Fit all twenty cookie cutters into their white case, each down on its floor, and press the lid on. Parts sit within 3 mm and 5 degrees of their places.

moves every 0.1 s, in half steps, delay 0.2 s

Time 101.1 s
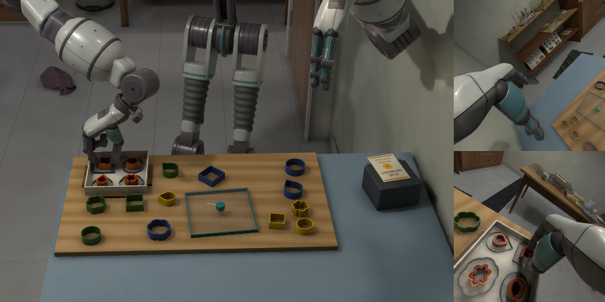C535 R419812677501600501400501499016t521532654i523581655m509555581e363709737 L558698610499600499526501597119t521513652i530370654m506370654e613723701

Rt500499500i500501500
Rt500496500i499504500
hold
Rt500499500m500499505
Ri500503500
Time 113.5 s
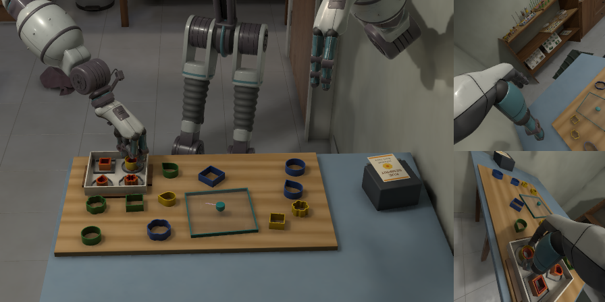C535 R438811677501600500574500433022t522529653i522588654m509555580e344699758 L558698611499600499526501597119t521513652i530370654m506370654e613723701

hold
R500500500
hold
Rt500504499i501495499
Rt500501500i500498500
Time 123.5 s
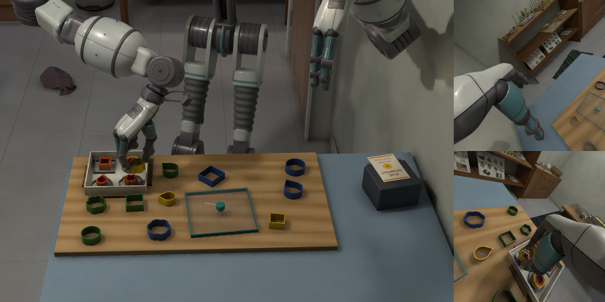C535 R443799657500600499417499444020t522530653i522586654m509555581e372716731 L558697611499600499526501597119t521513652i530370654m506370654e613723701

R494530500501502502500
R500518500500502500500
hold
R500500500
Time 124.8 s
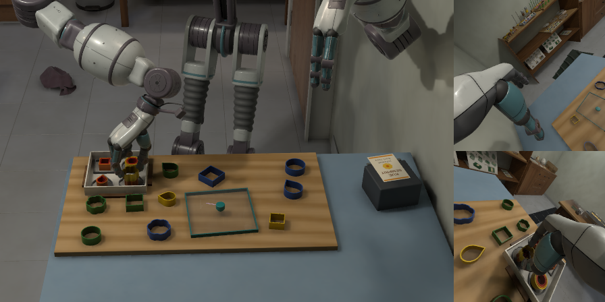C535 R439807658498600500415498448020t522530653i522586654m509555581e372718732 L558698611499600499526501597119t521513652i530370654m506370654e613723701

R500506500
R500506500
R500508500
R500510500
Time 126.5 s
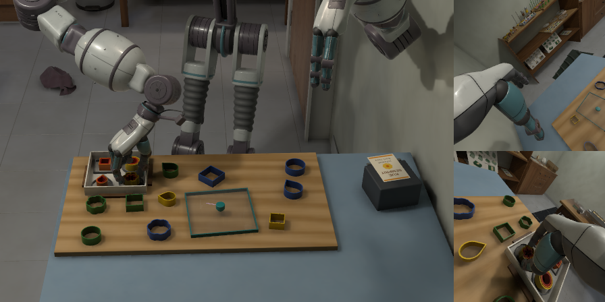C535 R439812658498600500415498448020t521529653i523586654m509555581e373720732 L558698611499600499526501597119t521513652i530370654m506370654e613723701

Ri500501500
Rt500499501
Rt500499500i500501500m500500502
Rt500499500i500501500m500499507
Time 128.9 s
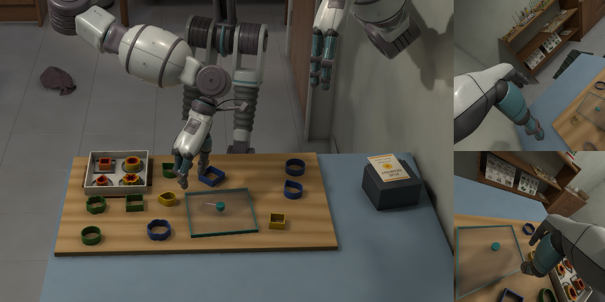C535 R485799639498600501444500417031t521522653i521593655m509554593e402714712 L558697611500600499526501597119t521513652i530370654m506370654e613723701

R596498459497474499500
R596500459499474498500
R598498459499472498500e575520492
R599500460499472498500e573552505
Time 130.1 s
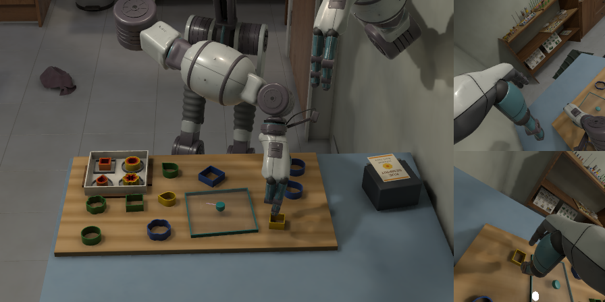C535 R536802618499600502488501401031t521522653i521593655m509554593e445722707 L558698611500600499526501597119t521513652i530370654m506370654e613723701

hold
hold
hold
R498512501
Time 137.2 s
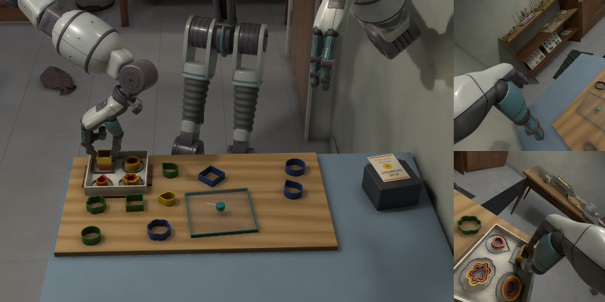C535 R419806677502600502400503495020t522529654i523584655m509555581e361706738 L558698611499600499526501597119t521513652i530370654m506370654e613723701

R499512498
R499512498
R499512498
R500512500
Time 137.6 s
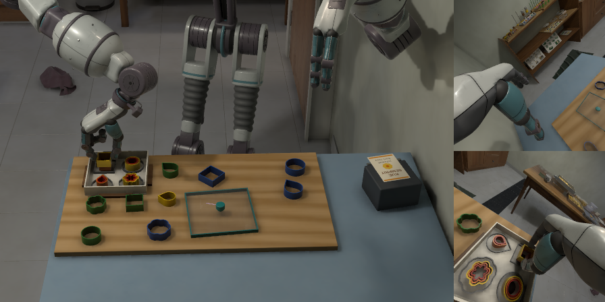C535 R419808676502600502400502495020t522529654i523584655m509555581e361707738 L558698611499600499526501597119t521513652i530370654m506370654e613723701

R500510500
hold
Rt499506499
hold
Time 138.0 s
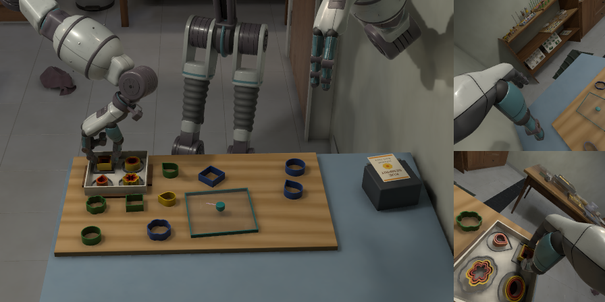C535 R419811676502600502400503495020t522529654i523584655m509555581e362709737 L558698611499600499526501597119t521513652i530370654m506370654e613723701

hold
Rt500505499i500496499
Rt500502500i500499500
Rt501500500i500501500
Rt500499500
Rt500499500
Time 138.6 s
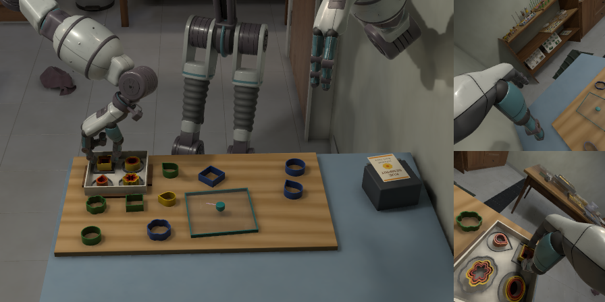C535 R419811676502600502400503495020t521529654i523584655m509555581e362709737 L558698611499600499526501597119t521513652i530370654m506370654e613723701

Rt500498500i500501500
Rt500497500i500503500
Rt500496500i499504500
Rt500498500i499504500m500500502
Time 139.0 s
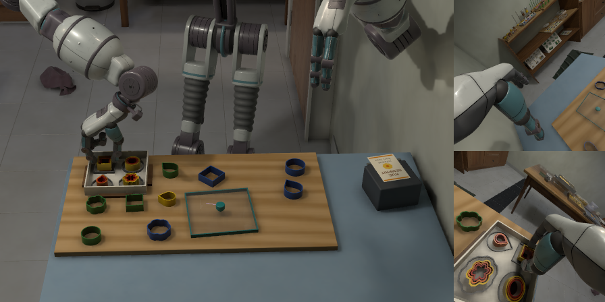C535 R419811676502600502400503495023t521527654i522585655m509555581e362709737 L558698611499600499526501597119t521513652i530370654m506370654e613723701

Ri499505500
Rt500501500
Ri499505500
Ri499505500
Ri499506500
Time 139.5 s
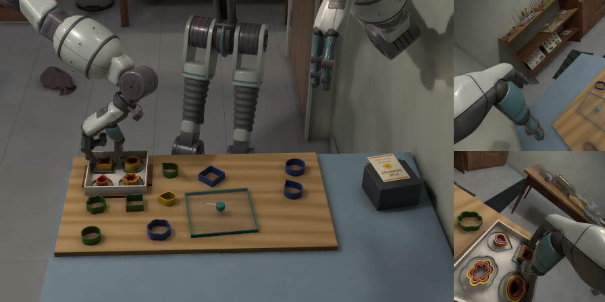C535 R419810676502600502400503495026t521525654i522588654m509555583e362709737 L558698611499600499526501597119t521513652i530370654m506370654e613723701

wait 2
Ri499506501
R496498501t500498500i499509501m500499503
R496482501i499511500m500499506
R496464499m500500507
R499452496501496502500i499510500m500500506
R507456496502492499500i500501500
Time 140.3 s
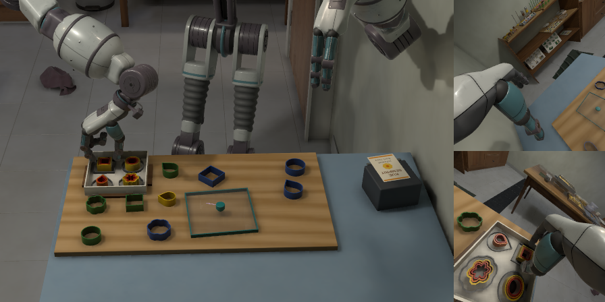C535 R419808676502600502400502495030t521524654i522594655m509554587e361708737 L558698610499600499526501597119t521513652i530370654m506370654e613723701

R518466490502480499500i500495500m500500502
R525476481500468500500i500494500
R537488471500456500500i500495500m500500501
R545496464500446500500
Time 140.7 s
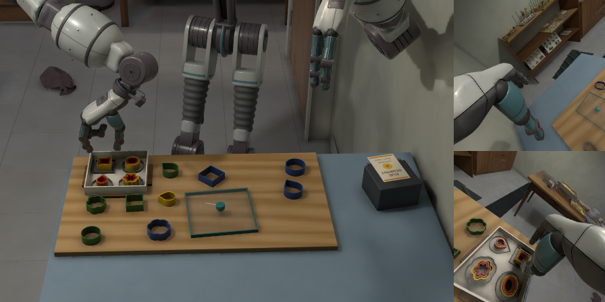C535 R421800675502600503401503485031t521523654i521596655m509554592e360703737 L558698611499600499526501597119t521513652i530370654m506370654e613723701

R549500463499442498500i500499500
R549500463497440499500
R549498463497440499500
R549500464497440499500
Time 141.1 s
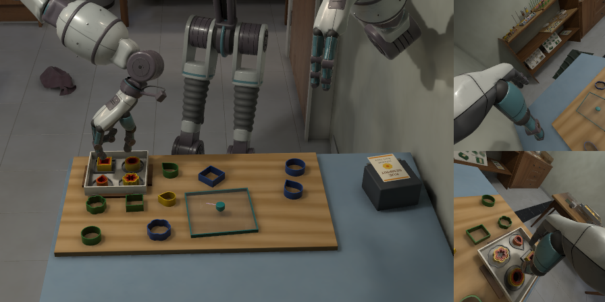C535 R430799668501600504414503450030t521523654i522593655m509554592e362699734 L558698610499600499526501597119t521513652i530370654m506370654e613723701

R549500463497440499500
R549500463499440498500e504476492
R549500463499440496500e504476492
R548498461497440497500
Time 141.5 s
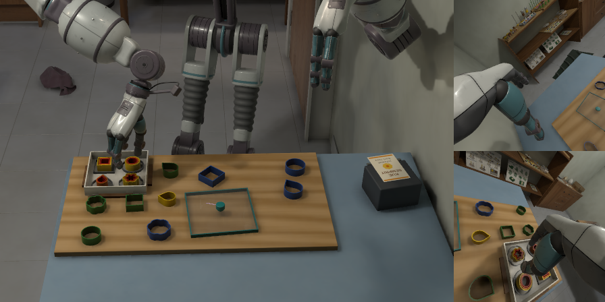C535 R440799660499600504443502418030t521523654i522593655m509554592e364695732 L558698611499600499526501597119t521513652i530370654m506370654e613723701

R547500463497440497500
R549498463499440496500
R547498463499440496500
R549500463499440496500
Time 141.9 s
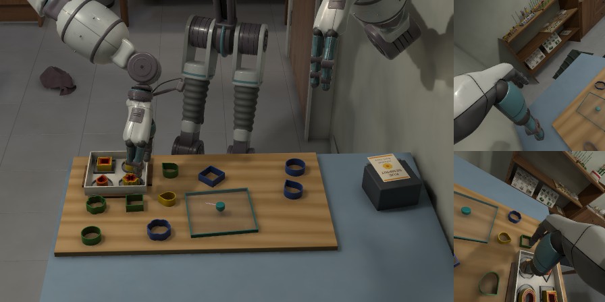C535 R450799652499600503482502402030t521523654i522593655m509554592e366690729 L558698611499600499526501597119t521513652i530370654m506370654e613723701

R549500463497440497500e528470476
R547500463497442497500
R540500468499450498500
R532504475499460498500
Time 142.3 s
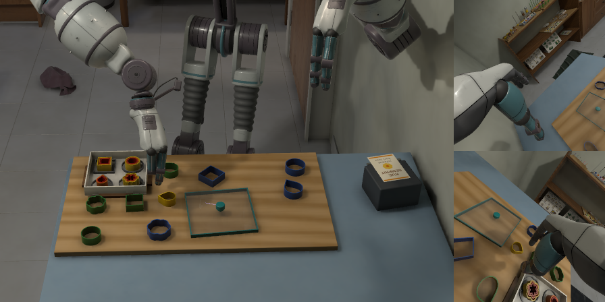C535 R460799644499600501525502403030t521523654i522593655m509554592e370685725 L558698611500600499526501597119t521513652i530370654m506370654e613723701

R523516482499472498500
R513532489499482498500
R506544494499492498500
R503542497
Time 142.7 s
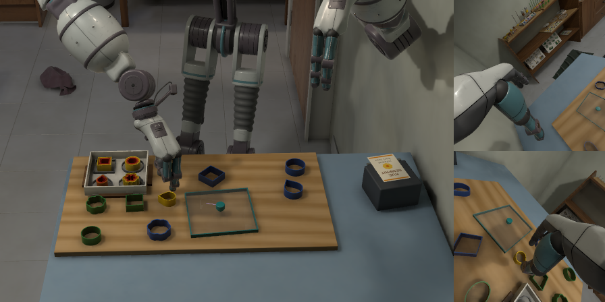C535 R466801640499600501549501413030t521523654i522593655m509554592e378679719 L558698611500600499526501597119t521513652i530370654m506370654e613723701

R499528498
hold
hold
hold
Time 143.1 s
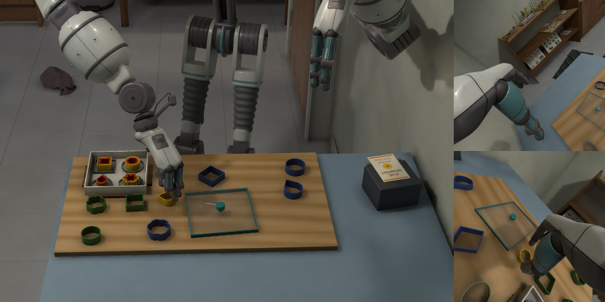C535 R466808639500600501551501414030t521523654i522593655m509554592e381684718 L558698610499600499526501597119t521513652i530370654m506370654e613723701

R498512501500498500500
R497522499500496500500
R497528499
R500522500
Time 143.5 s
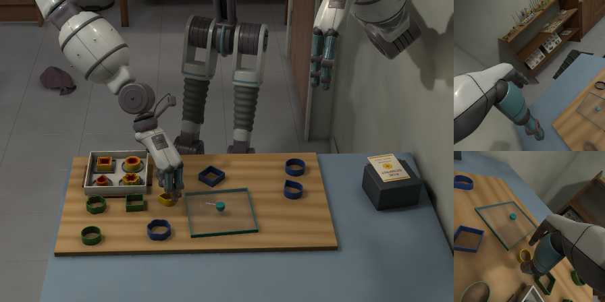C535 R466809639500600501552501415030t521523654i522593655m509554592e381685718 L558698611499600499526501597119t521513652i530370654m506370654e613723701

R501514502
hold
hold
hold
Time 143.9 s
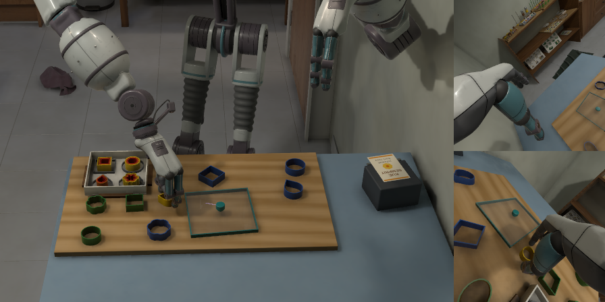C535 R466813639500600501553501415030t521523654i522593655m509554592e381688718 L558698610499600499526501597119t521513652i530370654m506370654e613723701

Rt500503500i500498500
Rt500506499i501495500
Ri501492500
Rt500505500i500495500
Ri500495500
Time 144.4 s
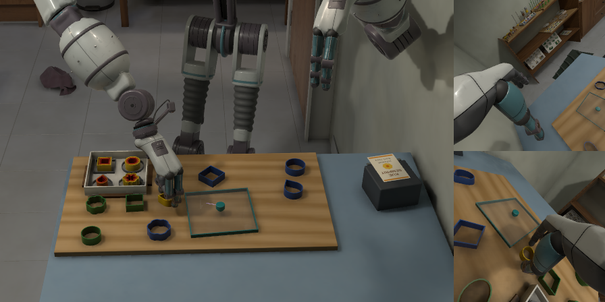C535 R466813639500600501553501415026t521526653i522591655m509554592e381688718 L558698611499600499526501597119t521513652i530370654m506370654e613723701

Rt500503500i500496500
Rt500500499i500499500
Rt500504499i500497499m500500499
Rt501506499i501495499m500499496
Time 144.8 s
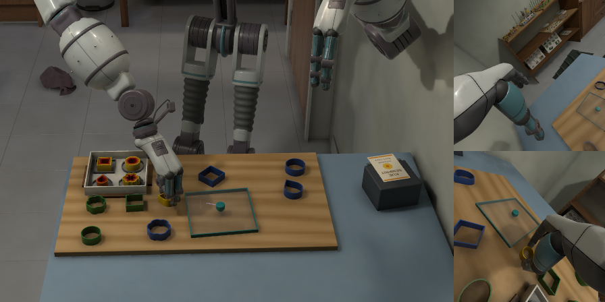C535 R466813639500600500553501415019t521530653i522585655m509554592e381688718 L558698611499600499526501597119t521513652i530370654m506370654e613723701

hold
Ri501495499m500500496
Rt500505499m500500496
Ri500494499m500500496
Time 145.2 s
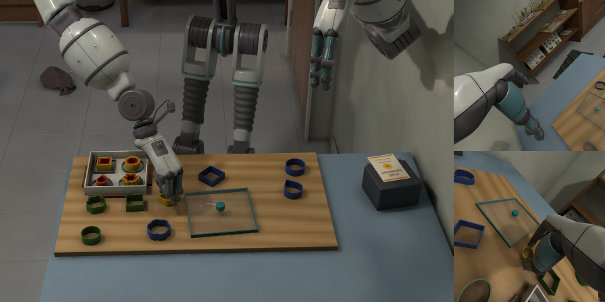C535 R466813639500600500553501415018t522531653i523585655m509553589e381688718 L558698611499600499526501597119t521513652i530370654m506370654e613723701

R500496500m500500496
R500480500e491494505
R500462500m500501497e483490512
R496454501500504500500e479484513
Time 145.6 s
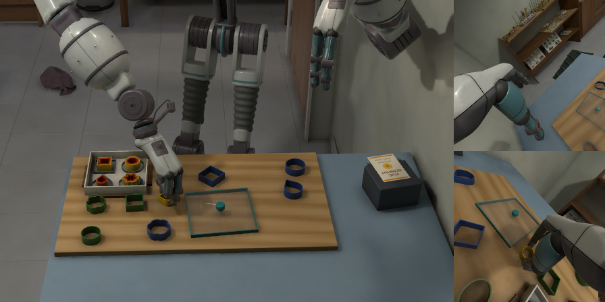C535 R466813639500600501553501415018t521531653i523584655m509553584e381688718 L558698611499600499526501597119t521513652i530370654m506370654e613723701

R491454503500508500500
R482456508502518499500
R470458510500528500500
R456472515500540500500
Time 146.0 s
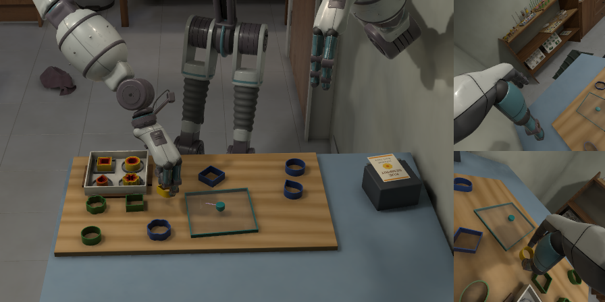C535 R465805639499600500550500414018t521531653i523584655m509554581e377685720 L558698611499600499526501597119t521513652i530370654m506370654e613723701

R446490520500550500500
R439500520500554500500
R441500518500556500500
R441502520501556502500
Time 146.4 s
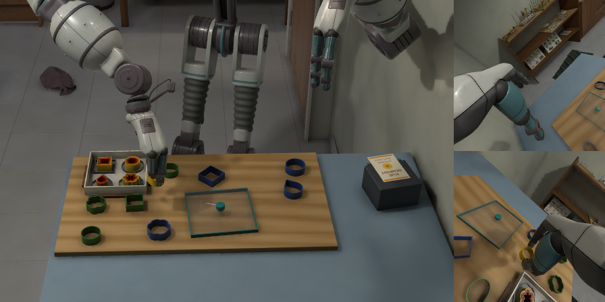C535 R457799642500600501526501403018t521531653i523584655m509554581e368688727 L558698611499600499526501597119t521513652i530370654m506370654e613723701

R444502521501556502500
R442502522501554502500e492502509
R444502521499554503500e498492501
R441500520499556504500
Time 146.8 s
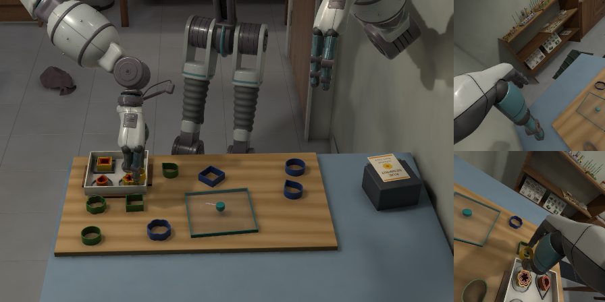C535 R445799646500600501486501401018t521531653i523584655m509554581e362694733 L558698611499600499526501597119t521513652i530370654m506370654e613723701

R442504522501556504500
R441502520501556502500
R443502519501554502500
R451504518503546501500
